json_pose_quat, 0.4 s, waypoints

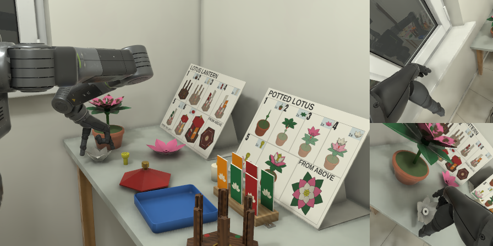R 485 -258 44, 0 0 -100, 54 -84 0, 67, tips 15 -8 124, 15 103 125, 6 44 74, -10 40 66, -22 39 59. L 411 237 356, 0 0 -100, -100 0 0, 96, tips 15 12 123, 21 -106 124, 4 -106 125, -13 -107 122, -28 -104 102. Camera -967 -557 591, 95 0 -30, 0 -100 0
{"right": {"position": [0.485, -0.258, 0.044], "rotation": [0.002, -0.960, -0.282, 0.001], "gripper": 0.067, "thumb": [0.015, -0.008, 0.124], "index": [0.015, 0.103, 0.125], "middle": [0.006, 0.044, 0.074], "ring": [-0.010, 0.040, 0.066], "little": [-0.022, 0.039, 0.059]}, "left": {"position": [0.411, 0.237, 0.356], "rotation": [0.001, 0.707, -0.707, 0.000], "gripper": 0.096, "thumb": [0.015, 0.012, 0.123], "index": [0.021, -0.106, 0.124], "middle": [0.004, -0.106, 0.125], "ring": [-0.013, -0.107, 0.122], "little": [-0.028, -0.104, 0.102]}}

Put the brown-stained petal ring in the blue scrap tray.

{"right": {"position": [0.504, -0.261, 0.195], "rotation": [0.001, -0.923, -0.385, 0.000], "gripper": 0.072, "thumb": [0.015, -0.013, 0.123], "index": [0.016, 0.105, 0.124], "little": [-0.021, 0.040, 0.059]}, "left": {"rotation": [0.001, 0.708, -0.706, 0.000]}}
